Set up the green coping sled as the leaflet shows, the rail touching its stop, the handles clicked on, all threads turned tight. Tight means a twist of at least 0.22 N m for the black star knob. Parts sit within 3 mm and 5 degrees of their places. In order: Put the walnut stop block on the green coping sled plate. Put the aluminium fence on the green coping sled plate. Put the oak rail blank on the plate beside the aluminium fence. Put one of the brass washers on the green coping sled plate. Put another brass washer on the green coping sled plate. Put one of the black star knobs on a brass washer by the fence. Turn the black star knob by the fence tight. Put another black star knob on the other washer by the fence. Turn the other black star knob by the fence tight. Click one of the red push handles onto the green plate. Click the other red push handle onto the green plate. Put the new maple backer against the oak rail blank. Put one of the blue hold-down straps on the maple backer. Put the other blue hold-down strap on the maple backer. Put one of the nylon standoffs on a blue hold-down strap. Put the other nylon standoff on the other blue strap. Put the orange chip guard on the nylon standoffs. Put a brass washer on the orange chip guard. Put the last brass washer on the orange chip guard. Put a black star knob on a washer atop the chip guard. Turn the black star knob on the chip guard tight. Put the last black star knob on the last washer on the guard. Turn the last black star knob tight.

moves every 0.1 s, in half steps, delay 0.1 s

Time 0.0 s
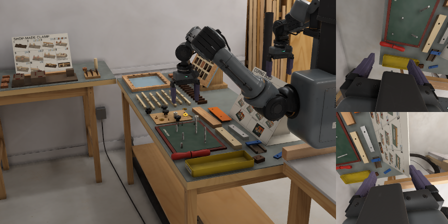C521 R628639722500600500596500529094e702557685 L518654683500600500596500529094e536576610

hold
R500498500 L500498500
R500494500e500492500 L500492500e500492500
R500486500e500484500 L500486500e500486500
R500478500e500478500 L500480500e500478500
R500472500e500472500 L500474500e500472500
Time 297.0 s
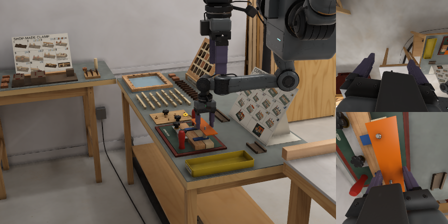C521 R542699712500600500596500529057e631637702 L534573521500600500496500600094e609495520

hold
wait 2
R500498500500500500513
hold
R500500500
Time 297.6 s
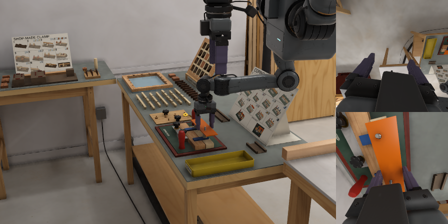C521 R542700712500600500596500529058e631637702 L534573521500600500496500600094e609495520

hold
hold
hold
R500490500
R499472502
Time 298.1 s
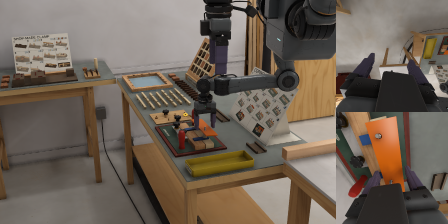C521 R542700712500600500596500529070e631637702 L534573521500600500496500600094e609495520

R496462519
R487458546
R479468571500502500480
R477484588
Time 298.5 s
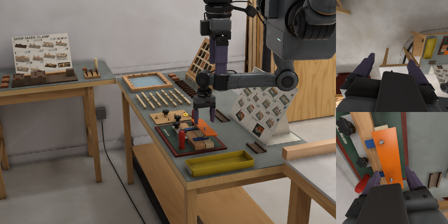C521 R540691719500600500596500529070e628638703 L534573521500600500496500600094e609495520

R476496593501502498500
R474500596501502498500
R473500598503504499500
R475500599506504501500
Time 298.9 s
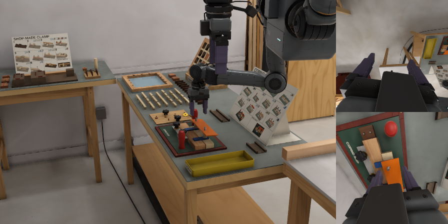C521 R534690740500600500596500527050e615640704 L534573521500600500496500600094e609495520

R475498599513502501500
R476498602519502499500
R475498603523504500500
R475498603525504501500
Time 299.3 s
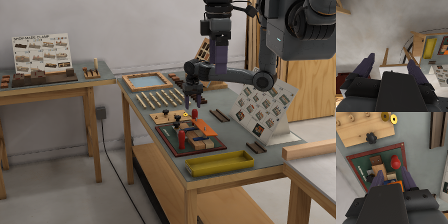C521 R529690762501599510597497525050e608639716 L534573521500600500496500600094e609495520

R474498601527504502500
R475500599527504502500
R479516587523502500500
R483542564516502500500
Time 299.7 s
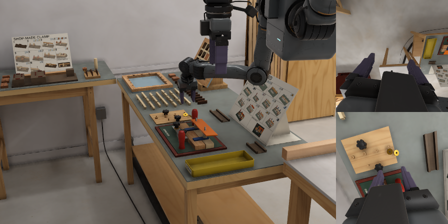C521 R523691785501596530598493521050e603635730 L534573521500600500496500600094e609495520

R492554534511502502500
R496548511
R500534500
R501516498
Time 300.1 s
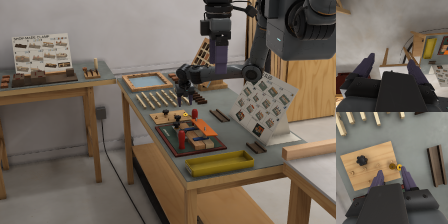C521 R521701792501593536598491519050e599634731 L534573521500600500496500600094e609495520

R501506498
hold
hold
hold
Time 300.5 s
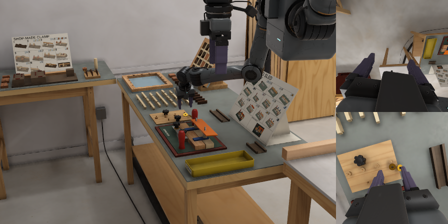C521 R522702792501593536598492519050e600634731 L534573521500600500496500600094e609495520

R500500500500500500486
hold
hold
hold
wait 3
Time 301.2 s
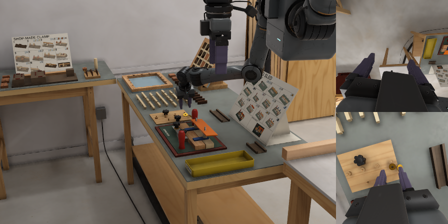C521 R522702792501593536598492519036e600634731 L534573521500600500496500600094e609495520

R498510503497494498500
R498520508493486496500
R498526511490480494500
R501532514488476493500
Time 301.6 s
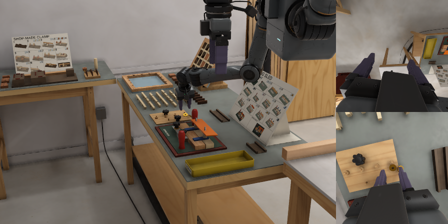C521 R521706793501595531595490529036e597634731 L534573521500600500496500600094e609495520

R498536515487478495500
R499536513491482495500
R499528509495490497500
R500520504
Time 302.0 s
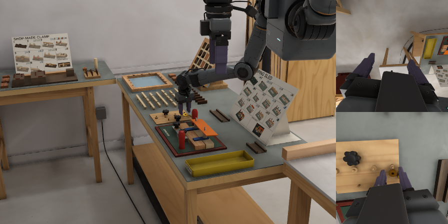C521 R521714796501597525590489542036e591632733 L534573521500600500496500600094e609495520

hold
hold
R502500501500500500464
hold
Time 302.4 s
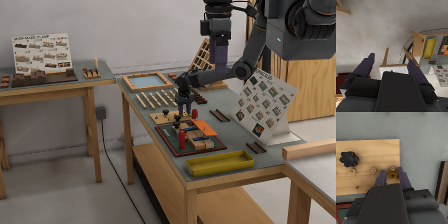C521 R521715796500597524590489542036e590632733 L534573521500600500496500600094e609495520

R500500500
hold
hold
hold
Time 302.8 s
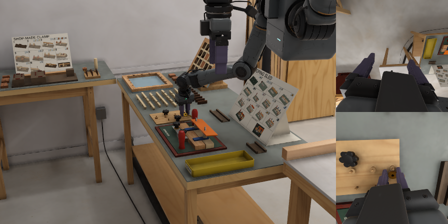C521 R521715796501597524590489542025e590632733 L534573521500600500496500600094e609495520

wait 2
R500480500
R500458500
R500438500
R500424496
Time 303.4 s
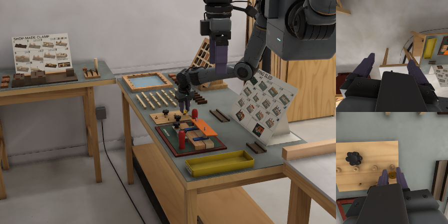C521 R521706796500597524590489542025e593633732 L534573521500600500496500600094e609495520

R501420482498496499500
R507426465494492499500
R512450435489486498500
R514476409485480498500
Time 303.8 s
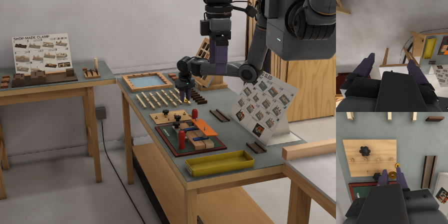C521 R522691788499598520587491548025e598636727 L534573522500600500496500600094e609495520

R517494394483478497500
R518500393483478497500
R518500393481478496500
R518502393482478494500
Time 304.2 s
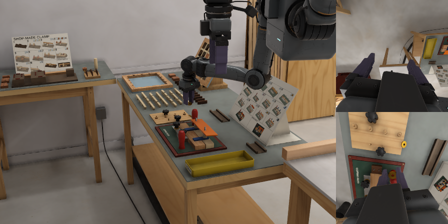C521 R526689765498600508578496563025e603639712 L534573521500600500496500600094e609495520

R518500393487478495500
R519500395489478496500
R519500395491478495500e527500449
R518500397494478494500e531498458
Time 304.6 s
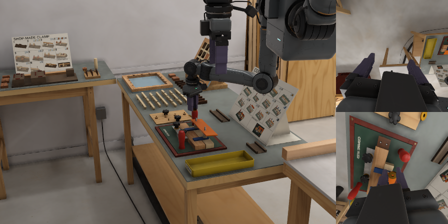C521 R531689742501600500566499575025e610640700 L534573521500600500496500600094e609495520

R518500397494480494500e536496470
R521500396494480494500e537496475
R520500398496478495500e534496481
R519502404496480495500
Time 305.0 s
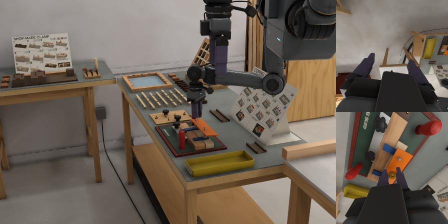C521 R535689719506600497553499585025e618639695 L534573521500600500496500600094e609495520

R511512433498486496500
R505520464497492498500
R504514486
R500506496500500500500
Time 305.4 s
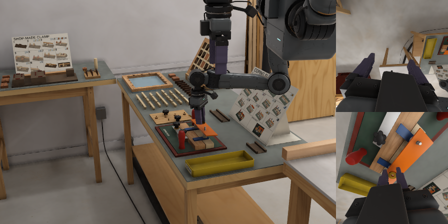C521 R537692709508600496547500588025e621638694 L534573521500600500496500600094e609494520

hold
hold
hold
hold
hold
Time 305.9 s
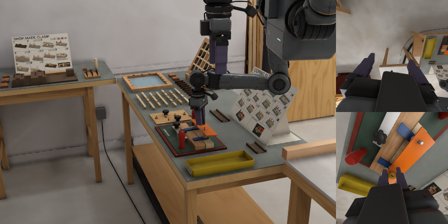C521 R537692709508600496547500588025e621639695 L534573521500600500496500600094e609495520

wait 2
R510502490
R517506482
R515512486
R506516494
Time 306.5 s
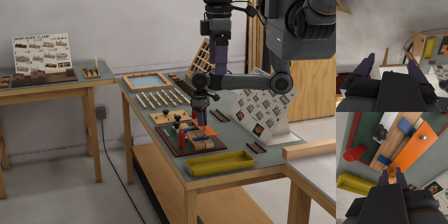C521 R540693706508600496547499588025e624638695 L534573521500600500496500600094e609495520

R501516498
R500514500
R500508500
hold
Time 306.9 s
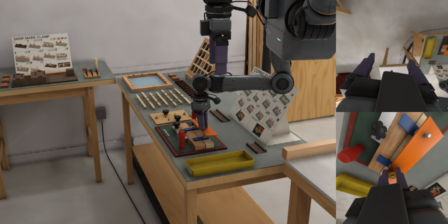C521 R540696706508600496547500588025e625638695 L534573521500600500496500600094e609495520

hold
hold
R500506500
R500512500
R500514500
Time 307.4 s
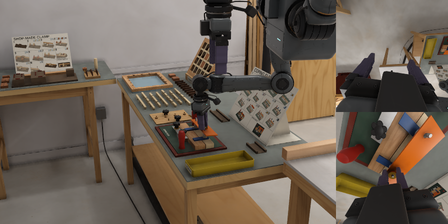C521 R540698706508600496547500588025e625638696 L534573521500600500496500600094e609495520

R500510500
R500506500
hold
hold
R500502500500500500513
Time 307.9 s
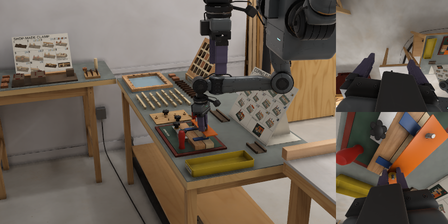C521 R540699706508600497547499588025e625638696 L534573521500600500496500600094e609495520

hold
hold
hold
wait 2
R501492503
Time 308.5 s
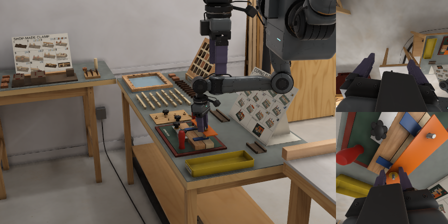C521 R540699706508600497547499588037e625638696 L534573521500600500496500600094e609495520

R502470504
R499458522499494502500
R497460556501484503500
R496472586502476504495
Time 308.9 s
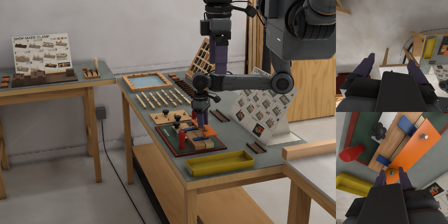C521 R540692710507600497543500590038e624638694 L534573521500600500496500600094e609495520

R496488602502472504500
R496498606501470505500
R495500608501470505500
R495500608503470506500
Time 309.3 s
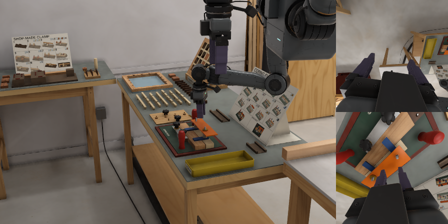C521 R539690732504600498523501597033e616639693 L534573521500600500496500600094e609495520

R494498610503470511500
R494500605504470516500
R491500599503472523500
R491498594502474524500
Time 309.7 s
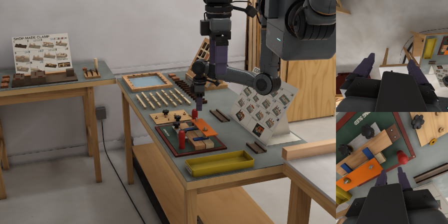C521 R537690756494600500500500600033e604639695 L534573521500600500496500600094e609495520

R490498589503476527500
R491498587500476528500
R492498586497476529500
R490500585497476529500
